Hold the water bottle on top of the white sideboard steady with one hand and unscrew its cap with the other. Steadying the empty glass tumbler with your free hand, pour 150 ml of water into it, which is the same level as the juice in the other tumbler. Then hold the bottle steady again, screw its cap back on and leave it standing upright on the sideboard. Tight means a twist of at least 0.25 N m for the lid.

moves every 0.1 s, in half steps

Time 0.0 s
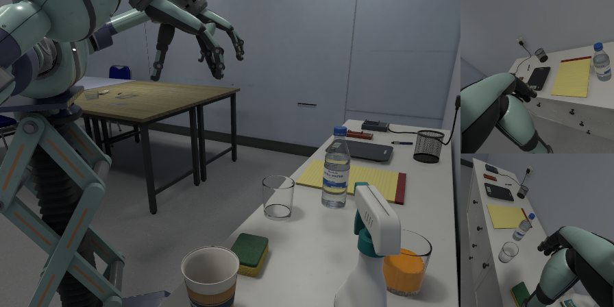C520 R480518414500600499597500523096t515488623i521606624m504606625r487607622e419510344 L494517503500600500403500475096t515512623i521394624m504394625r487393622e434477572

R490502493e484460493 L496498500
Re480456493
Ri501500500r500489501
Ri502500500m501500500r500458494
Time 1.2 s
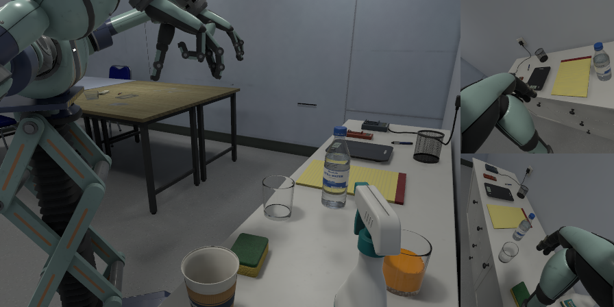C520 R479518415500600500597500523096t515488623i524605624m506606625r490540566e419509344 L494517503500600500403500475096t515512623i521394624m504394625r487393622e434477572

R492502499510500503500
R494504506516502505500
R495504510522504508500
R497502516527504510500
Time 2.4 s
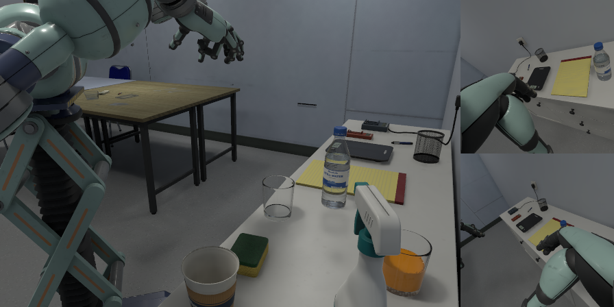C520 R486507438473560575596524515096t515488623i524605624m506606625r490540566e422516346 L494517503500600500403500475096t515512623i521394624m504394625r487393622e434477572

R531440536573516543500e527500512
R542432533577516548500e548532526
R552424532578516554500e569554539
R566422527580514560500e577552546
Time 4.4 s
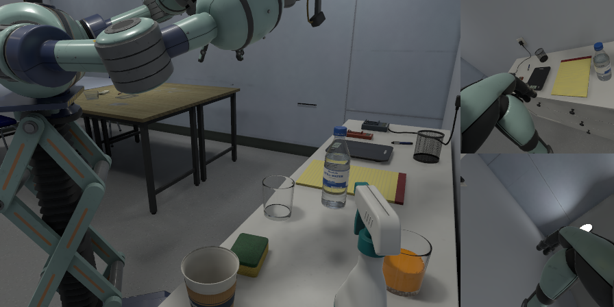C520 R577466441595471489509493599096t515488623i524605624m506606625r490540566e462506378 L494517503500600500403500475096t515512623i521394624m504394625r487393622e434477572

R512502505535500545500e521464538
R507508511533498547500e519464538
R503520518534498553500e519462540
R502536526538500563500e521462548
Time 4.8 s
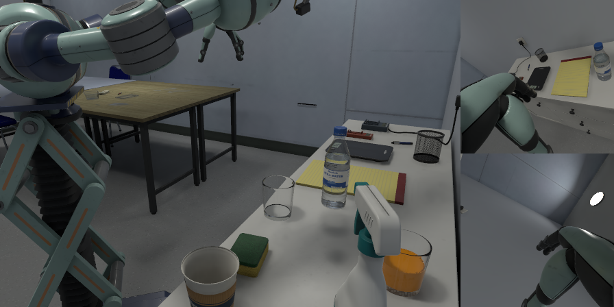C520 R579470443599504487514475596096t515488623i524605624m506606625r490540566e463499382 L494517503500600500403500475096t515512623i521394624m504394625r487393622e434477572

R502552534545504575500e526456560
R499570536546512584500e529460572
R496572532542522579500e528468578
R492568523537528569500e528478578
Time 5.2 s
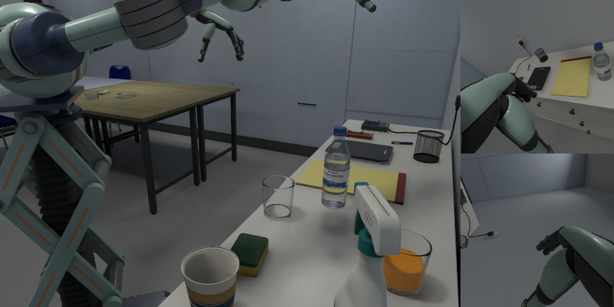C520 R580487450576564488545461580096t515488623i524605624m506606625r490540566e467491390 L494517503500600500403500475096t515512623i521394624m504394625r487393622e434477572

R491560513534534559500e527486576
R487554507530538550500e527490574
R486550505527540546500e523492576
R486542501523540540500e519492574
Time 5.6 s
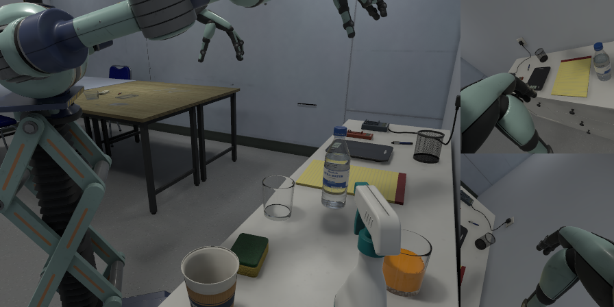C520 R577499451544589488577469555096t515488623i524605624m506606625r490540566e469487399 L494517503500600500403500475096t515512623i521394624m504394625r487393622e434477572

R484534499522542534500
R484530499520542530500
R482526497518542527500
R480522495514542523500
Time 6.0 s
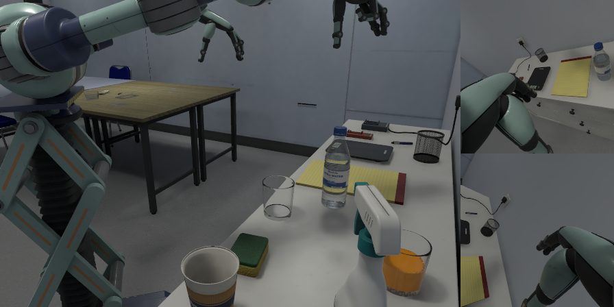C520 R574505451521597491595482524096t515488623i524605624m506606625r490540566e471485406 L494517503500600500403500475096t515512623i521394624m504394625r487393622e434477572

R480518495513542519500
R480514497511538517500
R480512495511536515500
R480508495509534511500
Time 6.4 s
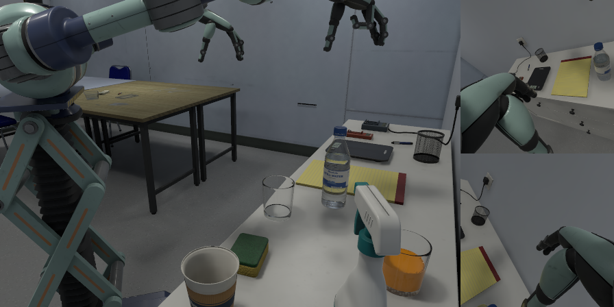C520 R571508450508600495600492496096t515488623i524605624m506606625r490540566e471484412 L494517503500600500403500475096t515512623i521394624m504394625r487393622e434477572

R480508495507532509500
R480506495507530509500
R482504495506526506500e505496563
R482502497504522504500e504496556
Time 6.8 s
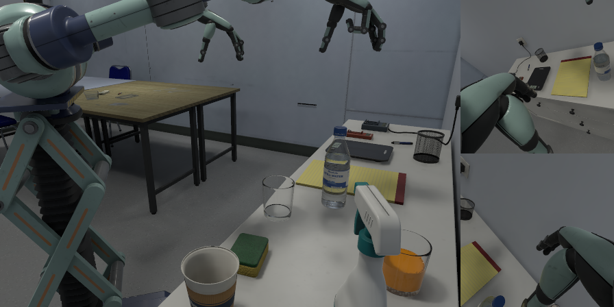C520 R569510449502600498597498475096t515488623i524605624m506606625r490540566e472483416 L494517503500600500403500475096t515512623i521394624m504394625r487393622e434477572

R482500497504518504500
R484502495504516502500
R486502497502512502500
R488502497500508502500
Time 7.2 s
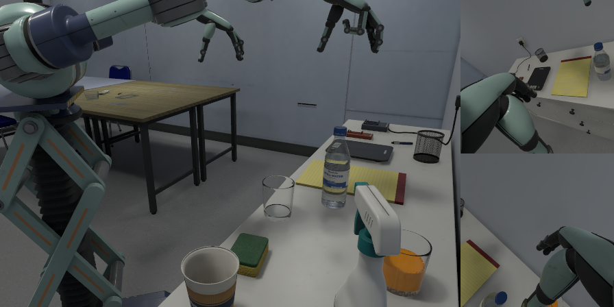C520 R568510449499600500594500465096t515488623i524605624m506606625r490540566e472482418 L494517503500600500403500475096t515512623i521394624m504394625r487393622e434477572

R488500499
hold
hold
hold
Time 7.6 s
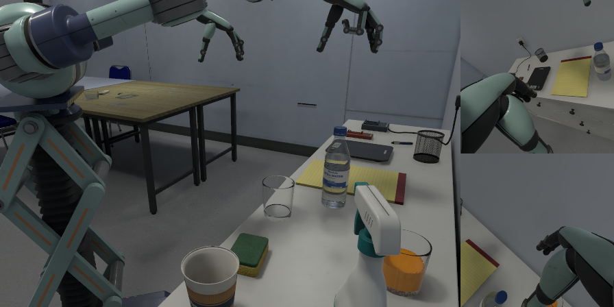C520 R568510449499600499593500464096t515488623i524605624m506606625r490540566e472482418 L494517503500600500403500475096t515512623i521394624m504394625r487393622e434477572

hold
hold
R488498499
hold
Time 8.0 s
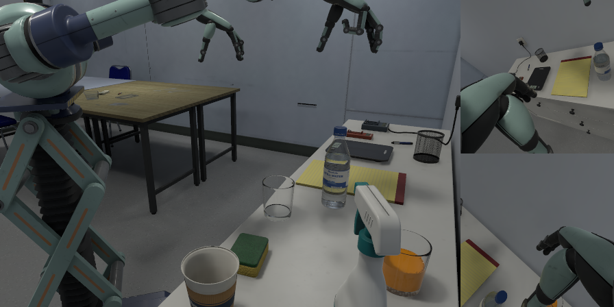C520 R568510449499600499593500464096t515488623i524605624m506606625r490540566e472482418 L494517503500600500403500475096t515512623i521394624m504394625r487393622e434477572

R488498497
hold
hold
hold
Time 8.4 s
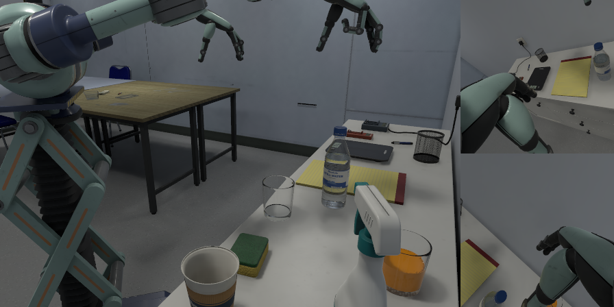C520 R568510449499600499593500464096t515488623i524605624m506606625r490540566e471482418 L494517503500600500403500475096t515512623i521394624m504394625r487393622e434477572

L496500498498500500500
L496502494496498502500
L495504490490496503500
L493508483486492505500
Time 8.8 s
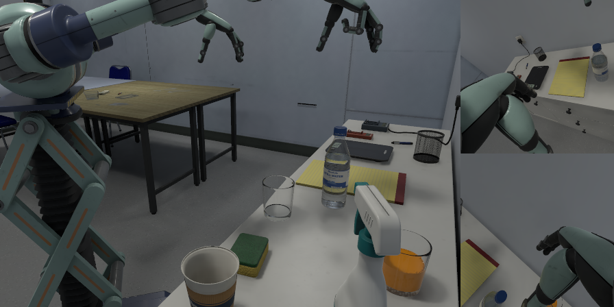C520 R568510449499600499593500464096t515488623i524605624m506606625r490540566e471482418 L494518502499600495404498474096t515512623i521394624m504394625r487393622e434478572

L493510479481490507500e508518497
L492512475477488508500e508516495
L492514473473486510500e510524497
L490516467469482514500e510528499
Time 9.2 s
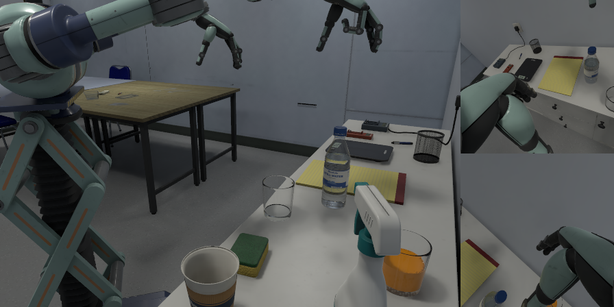C520 R568510449499600499593500464096t515488623i524605624m506606625r490540566e471482418 L493521496493597478407486466096t515512623i521394624m504394625r487393622e435480572

L489516463465480515500e510526497
L489516461463476517500e510530499
L489514459458472521500e512534497
L487512455456468525500e512538497
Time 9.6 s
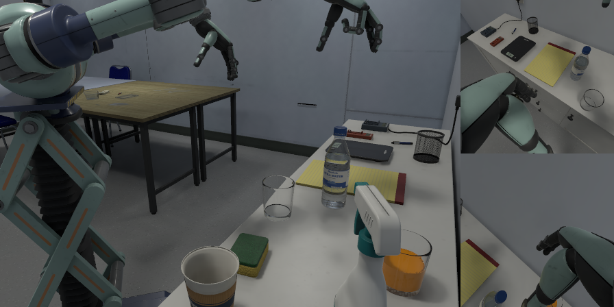C520 R568510449499600499593500464096t515488623i524605624m506606625r490540566e471482418 L491524487488586450418463457096t515512623i521394624m504394625r487393622e436484572

L487508453454466529500e512538495
L488506451453462535500e512540495
L489502453451460539500e512540495
L491500453451456543500e510542497
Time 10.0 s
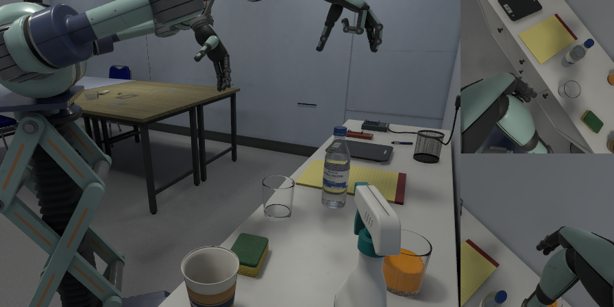C520 R568510449499600499593500464096t515488623i524605624m506606625r490540566e471482418 L489524476487560421444430456096t515512623i521394624m504394625r487393622e438490572

L493498455450452547500e510544495
L497494456450450552500e511546493
L501490460450450558500e511550493
L505488462451448563500e509548493
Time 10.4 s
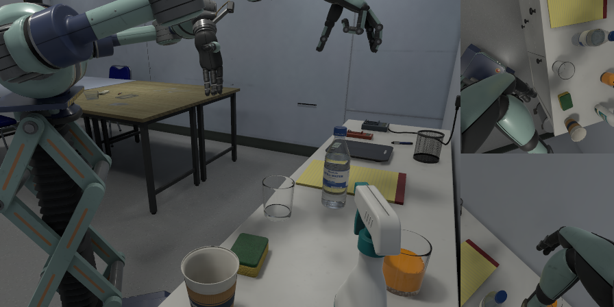C520 R568510449499600499593500464096t515488623i524605624m506606625r490540566e471482418 L490521466503525403491404475096t515512623i521394624m504394625r487393622e439497573

L508486469453448569500e509548491
L510486473452448575500e507550492
L516484477452448581500
L519488483456448585500
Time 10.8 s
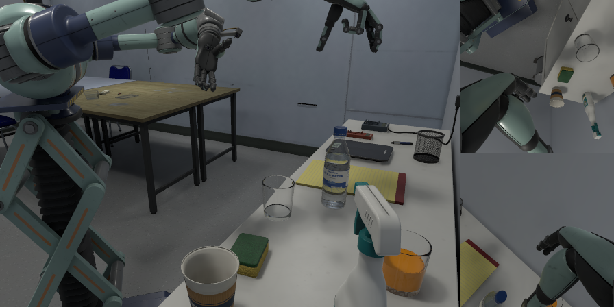C520 R568510449499600499593500464096t515488623i524605624m506606625r490540566e471482418 L495518461533501406546412515096t515512623i521394624m504394625r487393622e440505573

L521490487456452587500
L525492492455454591500
L528494496457458595500
L530496502457462599500
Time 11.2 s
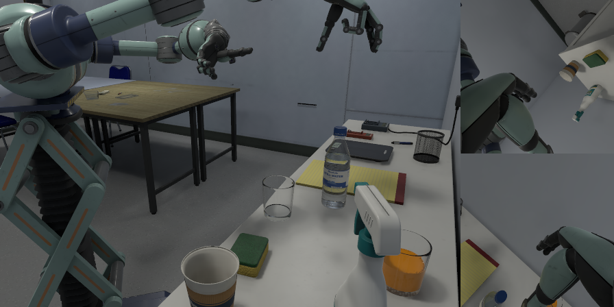C520 R568510449499600499593500464096t515488623i524605624m506606625r490540566e471482418 L502517460560506421576468556096t515512623i521394624m504394625r487393622e440513573

L532500506455464599500
L533502508455466599500
L535504513455470599500
L535508515455474599500
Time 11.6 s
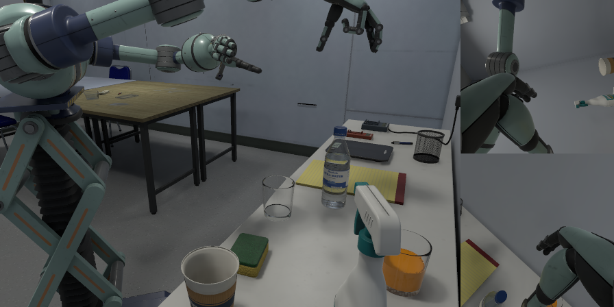C520 R568510449499600499593500464096t515488623i524605624m506606625r490540566e471482418 L510519463566529430557542571096t515512623i521394624m504394625r487393622e439521572

L535512519453476597500
L535514521451480595500e495554480
L536518523451482593500e494554477
L538520525449482589500
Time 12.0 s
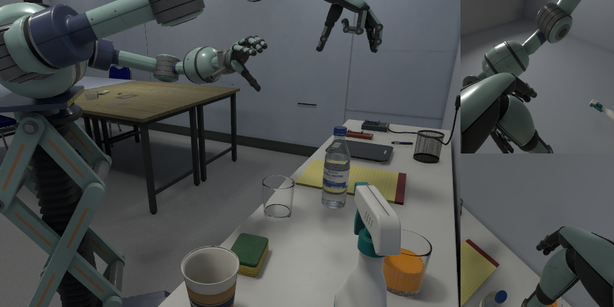C520 R568510449499600499593500464096t515488623i524605624m506606625r490540566e471482418 L518523467550544425502586552096t515512623i521394624m504394625r487393622e437530572

L536522527450482587500
L536526529450484583500
L534528531452486577500
L532532530453488573500
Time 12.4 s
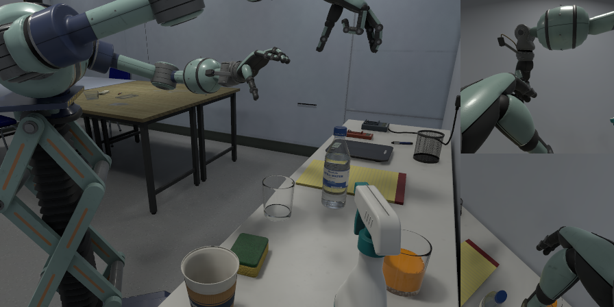C520 R568510449499600499593500464096t515488623i524605624m506606625r490540566e472482418 L525528472535541416452585521096t515512623i521394624m504394625r487393622e434537571

L532534532453486567500
L530536530455486563500
L526536528458488559500
L522534528460488553500
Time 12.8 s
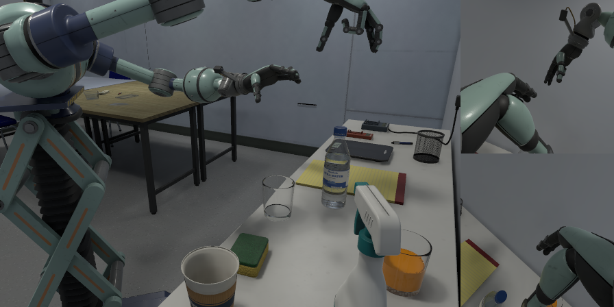C520 R568510449499600499593500464096t515488623i524605624m506606625r490540566e472482418 L532536479527523406415551489096t515512623i521394624m504394625r487393622e432543570

L518536525462488547500
L514536523467490544500
L513532521471490538500
L511530519474490532500
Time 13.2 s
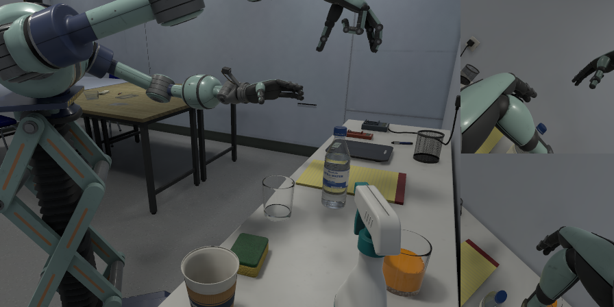C520 R568510449499600499593500464096t515488623i524605624m506606625r490540566e471482418 L536543485529509405406519473096t515512623i521394624m504394625r487393622e430549569

L507526515478492528500
L503522510482494523500e511490493
L501516508485496517500
L498514504489498513500
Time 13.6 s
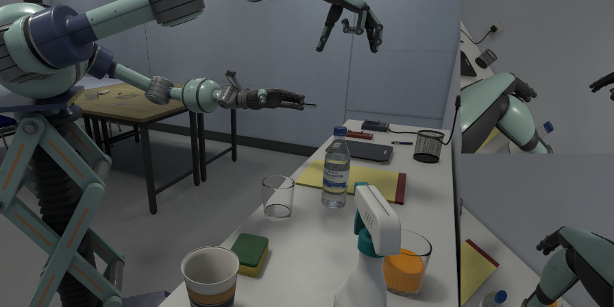C520 R568510449499600499593500464096t515488623i524605624m506606625r490540566e471482418 L538547487532501405405501468096t515512623i521394624m504394625r487393622e429551569

L498506504493498508500
hold
hold
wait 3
L492496495
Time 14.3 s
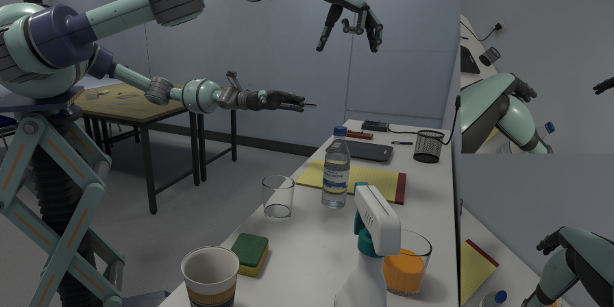C520 R568510449499600499593500464096t515488623i524605624m506606625r490540566e471482418 L538548488533500405405498467096t515512623i521394624m504394625r487393622e428551569

hold
hold
L494500498
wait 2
R490506499 L494504498
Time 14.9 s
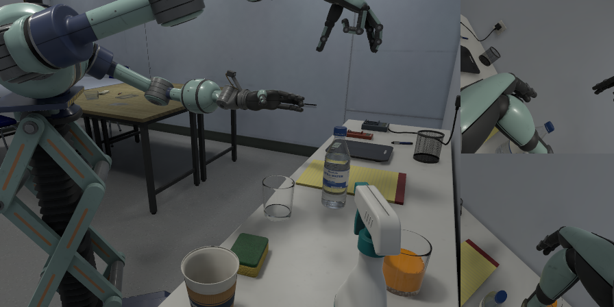C520 R568510449499600499593500464096t515488623i524605624m506606625r490540566e471482418 L538547488533500405405498467096t515512623i521394624m504394625r487393622e428551569

R490516499e505524542 L494516498e513504489
R490532497e505540542 L496530498e513520489
R490548497e505554540 L496548498e513534489
R492554497e505558536 L496552498e511538489
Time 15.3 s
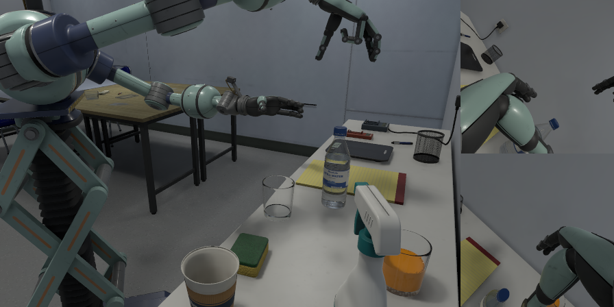C520 R567516449499600499593500464096t515488623i524605624m506606625r490540566e472488417 L538554488533500405405498467096t515512623i521394624m504394625r487393622e428557568

R492546499e505556538 L496548498e513534489
R490540499e505552542 L496538498e513530489
R490540499e505552540 L494538498e513530489
R490538497e505548540 L494538500e513528491
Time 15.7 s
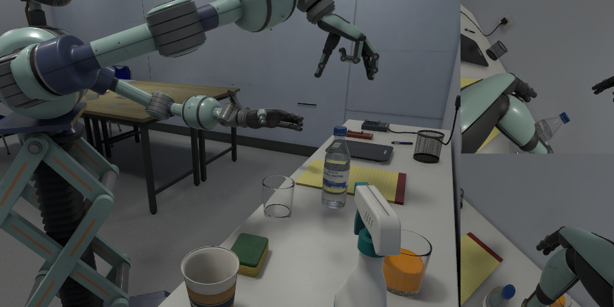C520 R567526449499600499593500464096t515488623i524605624m506606625r490540566e472497417 L538563487532500405405498468096t515512623i521394624m504394625r487393622e428566568

R490538497e505546540 L496538500e513528491
R492540499e505550540 L496538500e513530491
R492538499e505548542 L496536498e513528491
R492538499e505548542 L496536498e513528491
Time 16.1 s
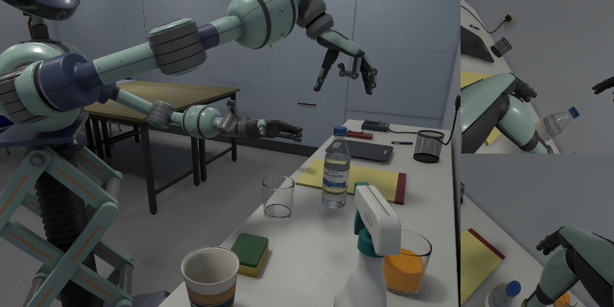C520 R568534449499600499593500464096t515488623i524605624m506606625r490540566e472505417 L538572488532500405405498468096t515512623i521394624m504394625r487393622e428575568

R490534499e505548540 L494536498e513528491
R490528499e505544544 L494528498e513524493
Re503530546 L496514498e514508495
Le515496493
